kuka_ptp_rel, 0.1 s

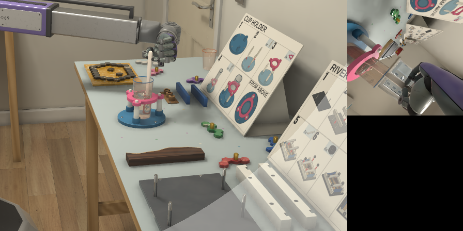R joints 4 87 260 -89 -92 4, 731 -276 188, -69 -73 -2, 73 -69 0, 0, tips 17 36 104, 19 58 104, 7 33 70, -8 29 64, -17 31 56. Torso joints 600. Base. Camera 818 -1889 659, 0 93 -37, 100 2 4

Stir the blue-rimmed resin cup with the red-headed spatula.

PTP_REL {A1 0.59, A2 -0.06, A3 -11.4, A4 -0.03, A5 0.59, A6 0.04}
